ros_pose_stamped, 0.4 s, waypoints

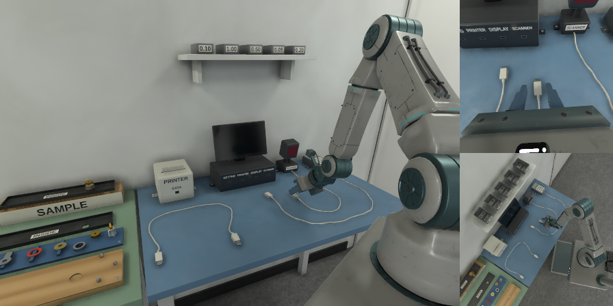R 474 -264 38, 66 -20 -72, -28 -96 1, 38. Camera 52 475 503, 68 -63 -36, -68 -73 0
pose: {position: {x: 0.4738, y: -0.2642, z: 0.0377}, orientation: {x: 0.918, y: -0.132, z: 0.369, w: 0.057}}
gripper: {position: 0.0383}

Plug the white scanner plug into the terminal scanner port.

pose: {position: {x: 0.4836, y: -0.2669, z: 0.0185}, orientation: {x: 0.918, y: -0.133, z: 0.368, w: 0.057}}
